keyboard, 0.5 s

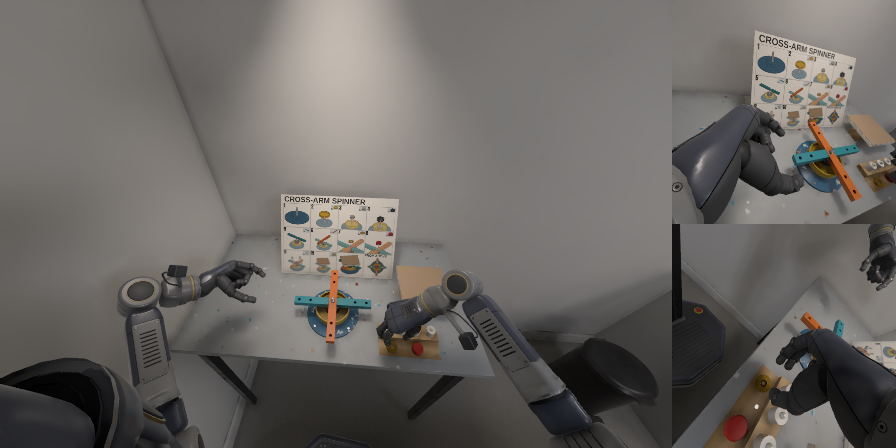R 165 627 259, 0 100 0, -100 0 -9, 34, tips 15 22 124, 24 71 125, 7 72 126, -10 40 66, -22 39 60. L -214 517 348, 80 59 -5, -7 0 -100, 41, tips 15 -8 125, 15 -85 126, 6 -43 74, -10 -41 66, -21 -39 60. Base. Camera 710, 0 65 76, 100 0 0

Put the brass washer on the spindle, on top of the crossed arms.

R> a1 f32 w1
